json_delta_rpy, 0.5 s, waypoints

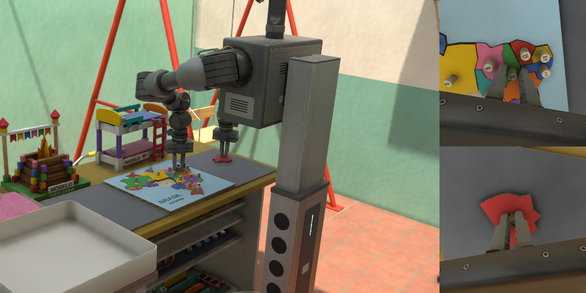R 447 -293 33, 0 0 -100, -94 -35 0, 10. L 464 -3 37, 1 0 -100, -54 -84 0, 21. Base. Camera -889 1477 798, 58 -75 -31, -78 -63 7

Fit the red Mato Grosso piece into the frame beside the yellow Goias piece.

{"right": {"position": {"x": -1.0, "y": 18.9, "z": 41.4}, "rotation": {"roll": 0.1, "pitch": -0.1, "yaw": -3.0}, "grip": 0.00}, "left": {"position": {"x": 0.2, "y": 18.3, "z": 38.9}}, "base": {"forward": 0.1, "left": 0.0, "turn_left": 0.0}}
